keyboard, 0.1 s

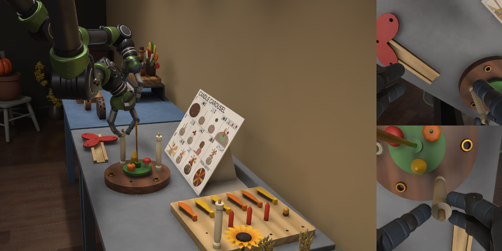R -217 521 1458, -1 100 -1, -92 -1 -39, 16, tips 0 -17 143, 12 16 145, -12 16 145. L -221 436 1674, -6 99 -12, 79 -3 -61, 75, tips 0 47 145, 12 -46 147, -12 -45 147. Base. Camera 685, 1 32 95, 100 -3 0

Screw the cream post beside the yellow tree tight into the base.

R> a1 q11 x1 thumb 0 -2 0
